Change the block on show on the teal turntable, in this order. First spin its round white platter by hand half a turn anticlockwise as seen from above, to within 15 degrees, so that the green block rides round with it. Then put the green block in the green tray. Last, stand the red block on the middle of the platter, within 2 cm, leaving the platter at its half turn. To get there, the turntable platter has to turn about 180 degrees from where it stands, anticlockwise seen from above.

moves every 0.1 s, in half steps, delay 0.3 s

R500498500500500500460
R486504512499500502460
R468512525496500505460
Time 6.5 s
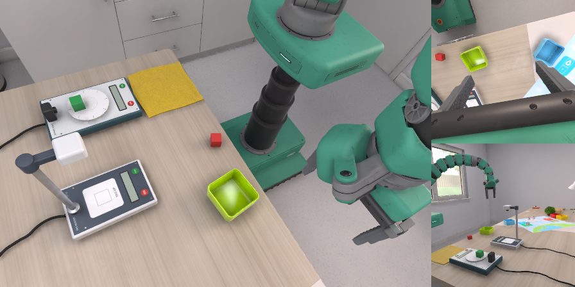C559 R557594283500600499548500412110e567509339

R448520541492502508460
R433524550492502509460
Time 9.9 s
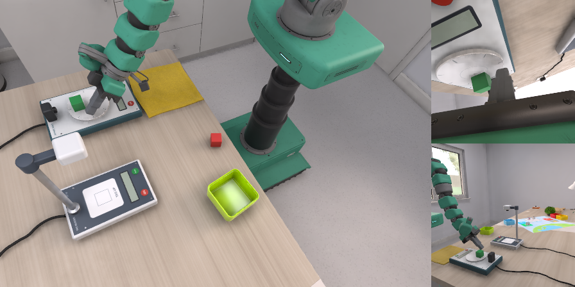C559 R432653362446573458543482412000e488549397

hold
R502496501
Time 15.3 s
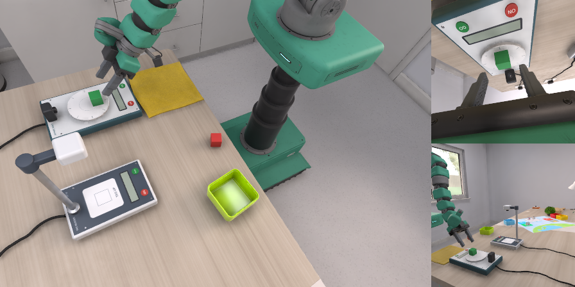C559 R440644379442576472543500410057e500538395

R475532487
R469536485
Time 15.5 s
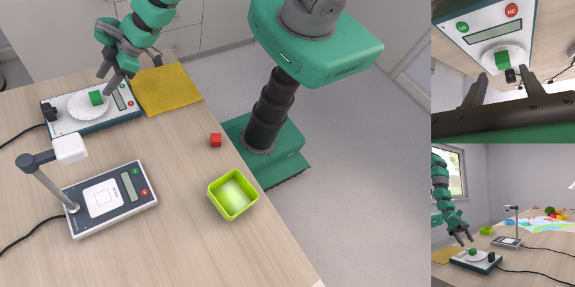C559 R440644379442576472543500410057e500538395

R473528486
R479524489
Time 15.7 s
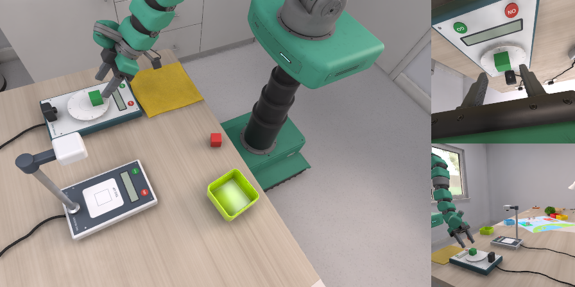C559 R437649377442577472543500410057e497542394

R482520492
R487510495
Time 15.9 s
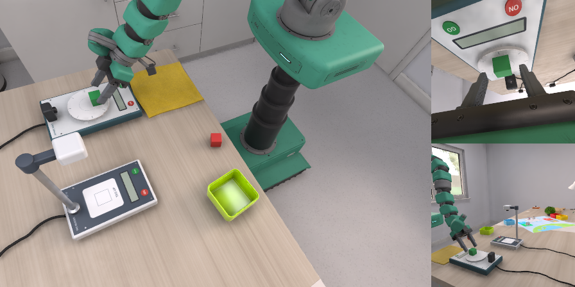C559 R434652376442577472543500410057e495546393

R494502498
hold
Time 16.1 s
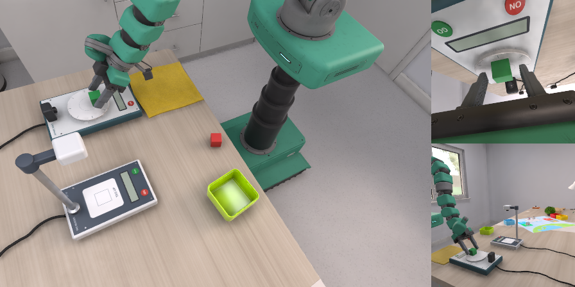C559 R432655375442577472543500410057e493548393

hold
R500496500499500502466
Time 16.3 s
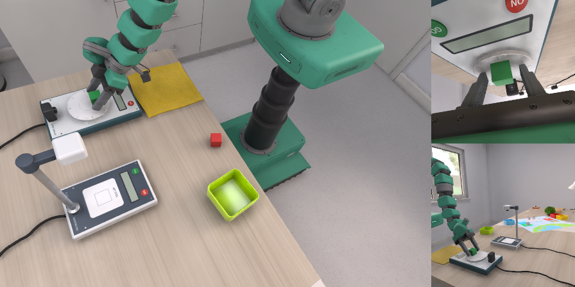C559 R431656375442577472543500410057e492549393

hold
R500498500
hold
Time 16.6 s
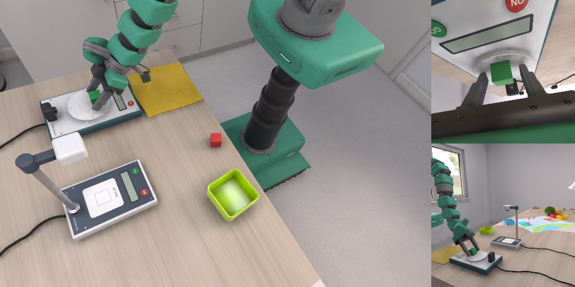C559 R431656375442576472543500410057e493550392

hold
hold
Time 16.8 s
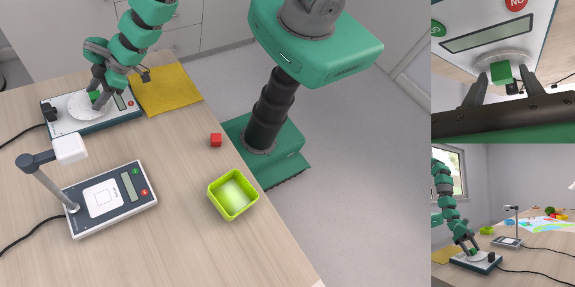C559 R431656375441576472543500410036e493550392

hold
R502498501500500500490
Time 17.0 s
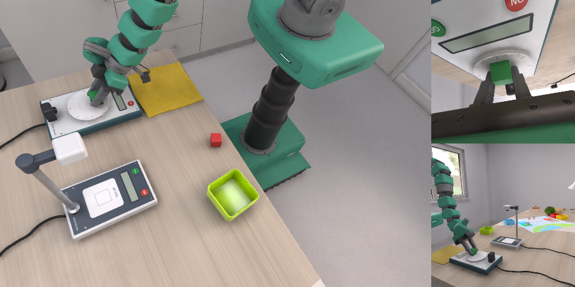C559 R431656374441576472543500410030e493550392

hold
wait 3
R503470499
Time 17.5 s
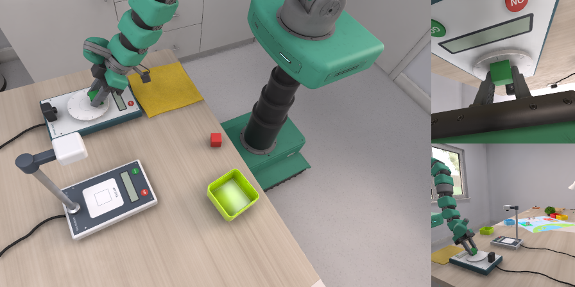C559 R431656374441576472543500410029e493550392

R509442495e520452504
R532434481501498498500e540442489
R557442463501496498500
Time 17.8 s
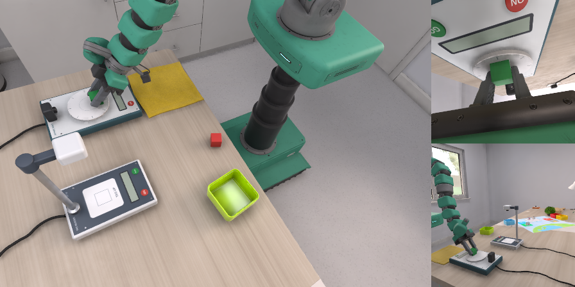C559 R431655375441576472543500410029e493548393

R579464453500496500500
R588482446500494500500
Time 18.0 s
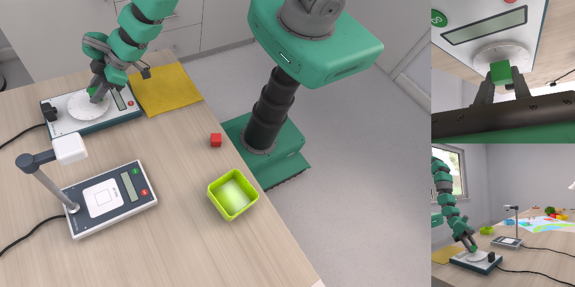C559 R433648374441576472543500410029e498541392

R591496443501494498500
R593500446501494498500
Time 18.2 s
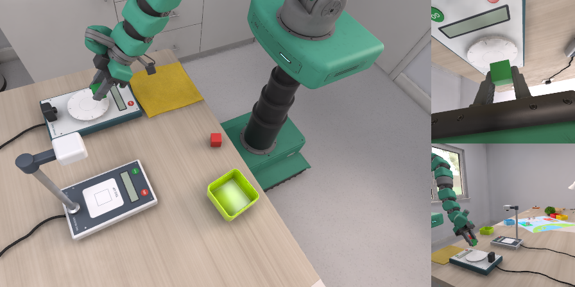C559 R440643369442576471545500410029e506537386

R591496443
R593496446501496498500
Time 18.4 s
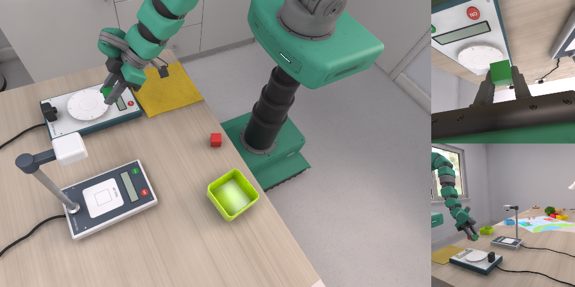C559 R450642363442576470546500411029e515537379

R591496445501494498500
R591498443498494499500
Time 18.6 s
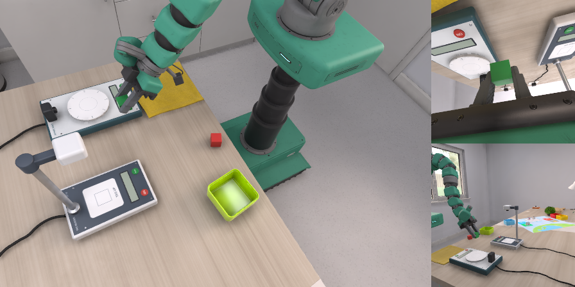C559 R460642357443576469548500412029e524537372

R593498444498494499500
R593498446501494498500
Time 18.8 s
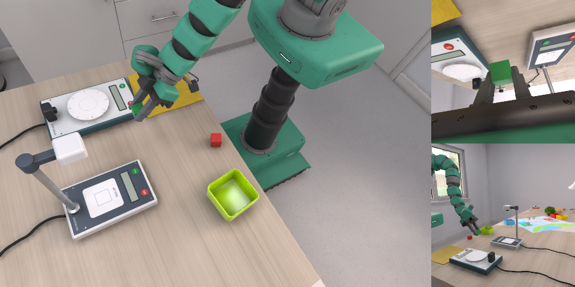C559 R470642352443576468549500413029e534537367

R591498445501494498500
R591498443
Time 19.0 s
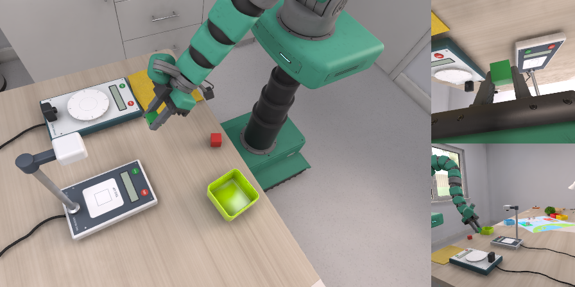C559 R480642345444576466551500414029e545537362

R591498443500496500500
R593498444500494500500
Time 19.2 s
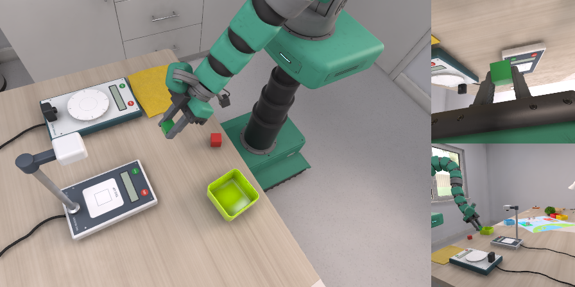C559 R491642339445576465553500415029e555537358

R593498446501494498500
R591500443501494498500
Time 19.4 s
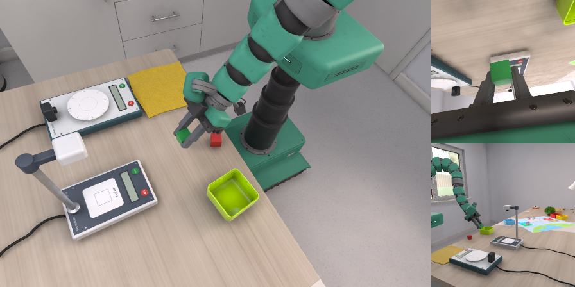C559 R501642333445576464554500416029e567538354

R587506439501494498500
R579514442501494498500
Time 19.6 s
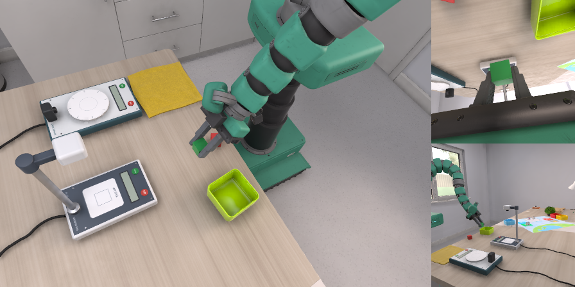C559 R511642328446576463556500417029e578539352

R557518453
R534518467498498499500
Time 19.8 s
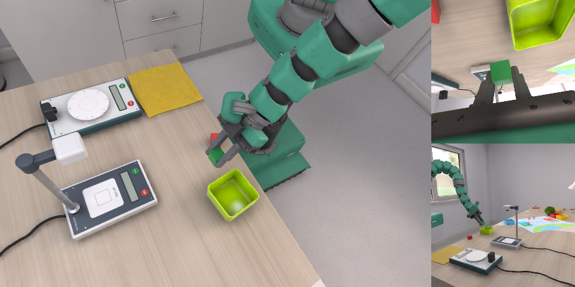C559 R521642321447576463557500418029e588541350

R515510480498498499500
R504502495
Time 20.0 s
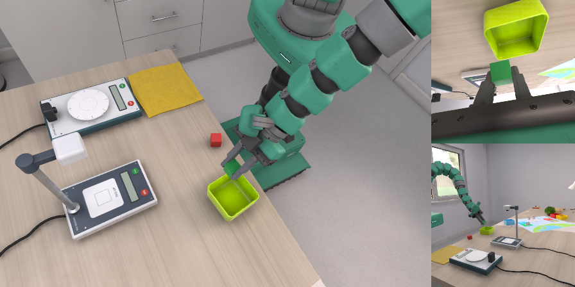C559 R529645315448576462559500419029e595544349

hold
hold
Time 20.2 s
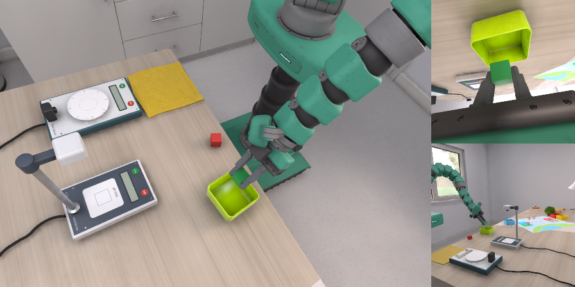C559 R532647312448576461559500420029e597546348

R491510492
R478528484
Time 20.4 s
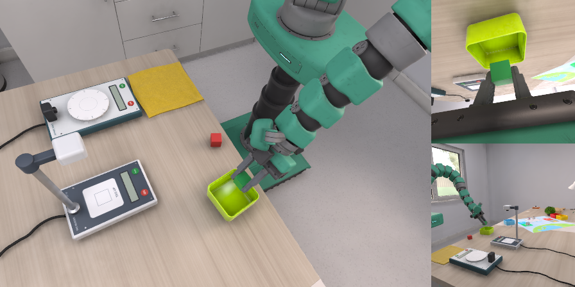C559 R532647312448576461560500420029e597546348

R475546483
R480556485
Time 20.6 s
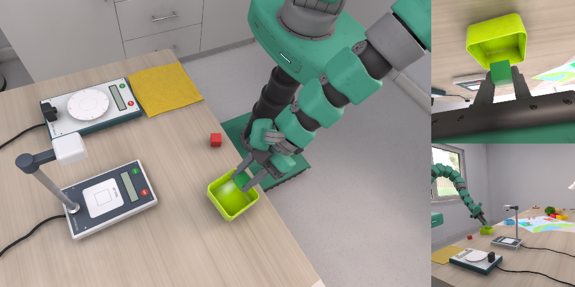C559 R531647311448576461560500420029e596547347

R491552490
R498542499
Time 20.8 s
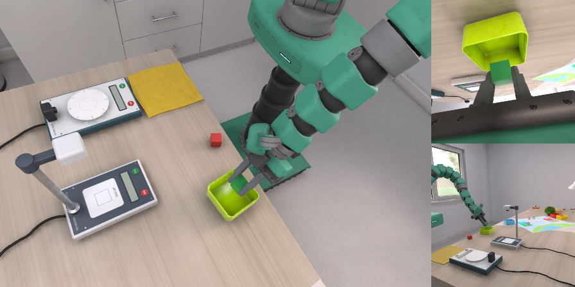C559 R528652309448576462559500420029e593552344

R501530503e501536498
R501522503e503528497
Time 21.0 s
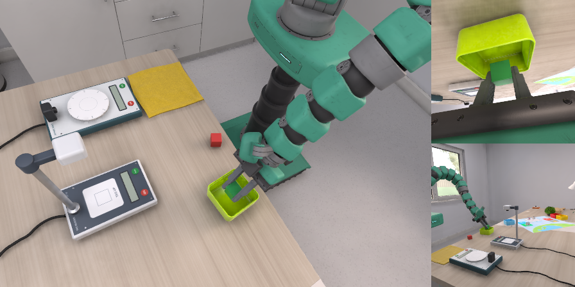C559 R527659308448576462559500420029e592559343

R499512502e502518501
R497506501500500500517e499508497
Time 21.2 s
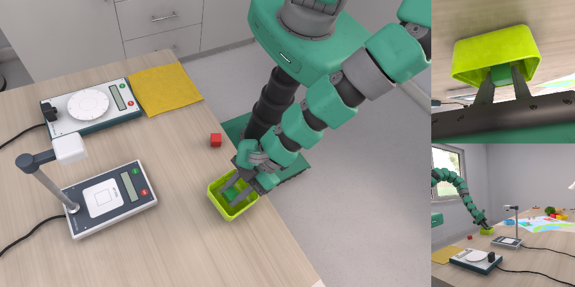C559 R527663307448576461560500420029e592563342

R500502500e494504498
Re500502500
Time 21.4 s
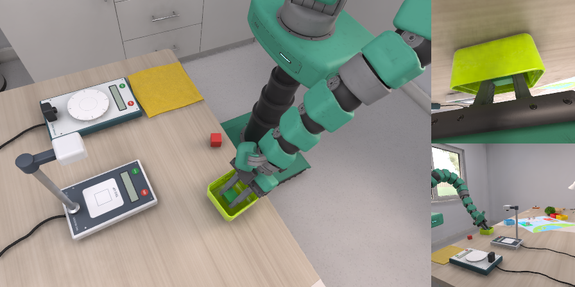C559 R527665308448576461560499420029e593565342

hold
hold
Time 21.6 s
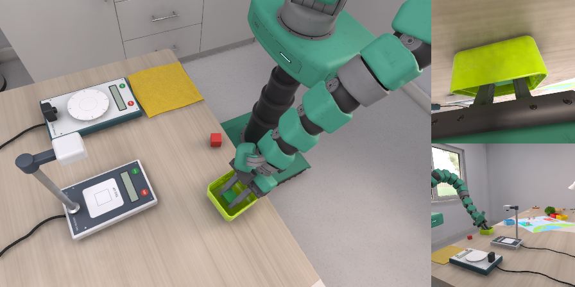C559 R527666308448576461560499420034e592565342

hold
R500474500
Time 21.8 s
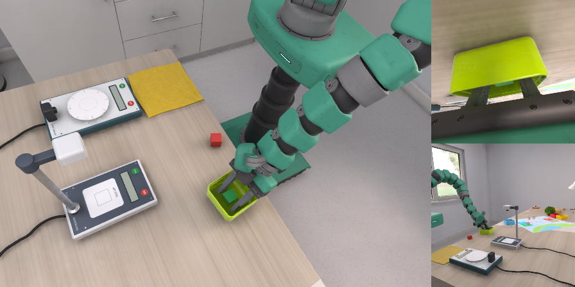C559 R527666308448576461560499420046e592565342

R500448504500502500500
R502432520499510502500
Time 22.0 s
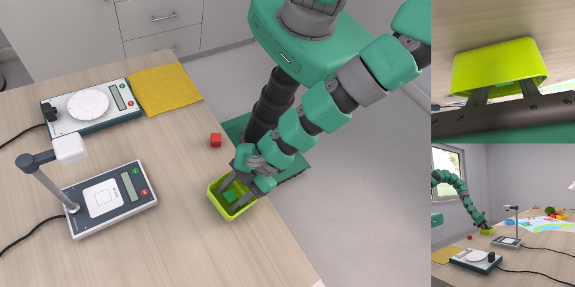C559 R527666308448576461560499420046e592565342

R504426536501518503500
R507444555501524503500
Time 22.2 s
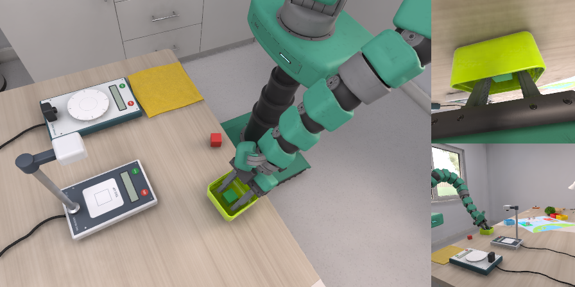C559 R527661308448576461559499420046e592560343

R508466564499528502500
R503484545500520500500
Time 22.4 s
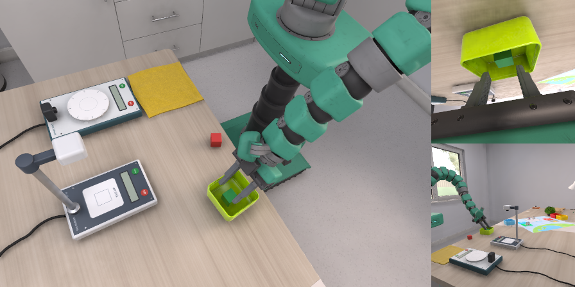C559 R527653312446576465554500416046e596553346

R501494513502508501500e506496501
Re499500493
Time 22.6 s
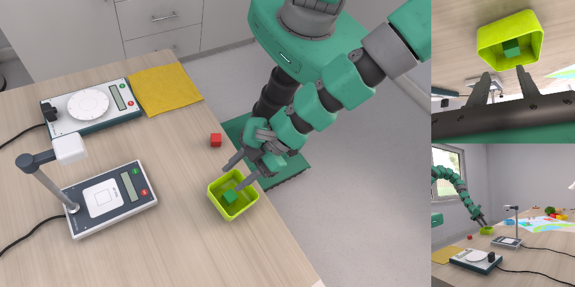C559 R528649320442576470545499411046e600550349

hold
Re492494492
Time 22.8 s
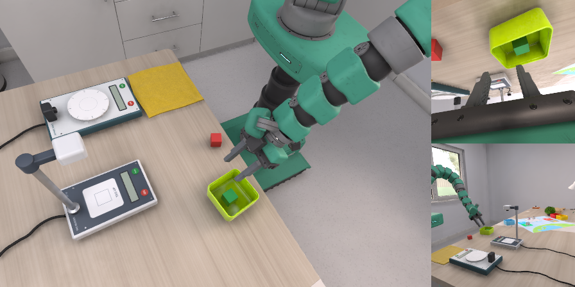C559 R528649322441576472542499409046e601550349

hold
Re486492492
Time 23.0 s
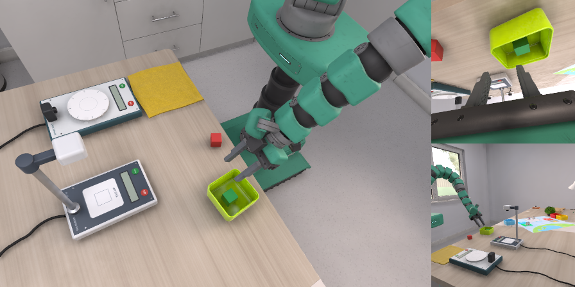C559 R528649321441576472542500409046e601550349

hold
Re479486493
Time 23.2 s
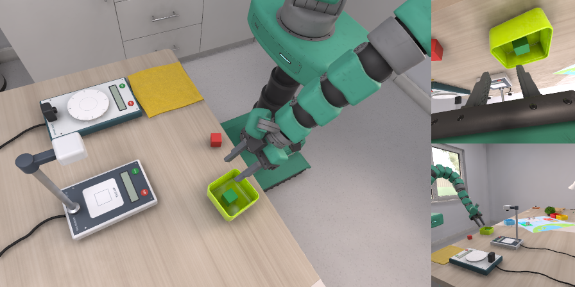C559 R528649321441576472542500409046e600549348

hold
Re473486493
